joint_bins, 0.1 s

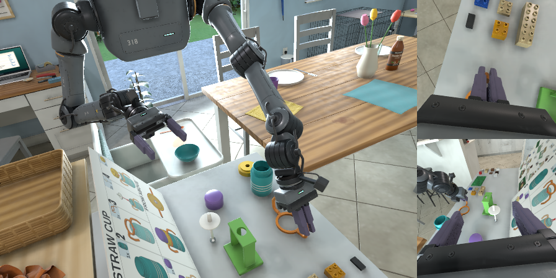R joints -8 20 -25 132 6 -46 -168, 494 -102 254, 89 31 -33, 33 -94 0, 94. L joints 58 3 -49 24 -28 -40 -113, 758 158 46, 50 5 -86, 9 -100 0, 9. Torso joints 482. Camera 1080 -197 651, -78 28 -56, 40 91 -10

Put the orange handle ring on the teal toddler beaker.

131 131 134 128 109 128 152 255 127 132 129 139 122 122 134 0 128
